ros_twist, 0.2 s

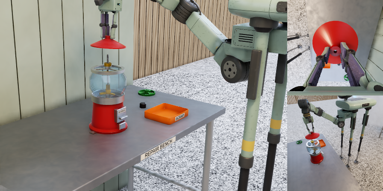R 700 240 418, 0 8 -100, 100 5 0, 27. Base. Camera -368 1381 645, 58 -75 -30, -79 -62 2

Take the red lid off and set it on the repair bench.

twist: {linear: {x: -0.181, y: 0.163, z: -0.009}, angular: {x: -0.08, y: 0.01, z: -0.57}}
gripper: {position: 0.000}
cmd_vel: {linear: {x: 0.000, y: 0.000}, angular: {z: 0.00}}
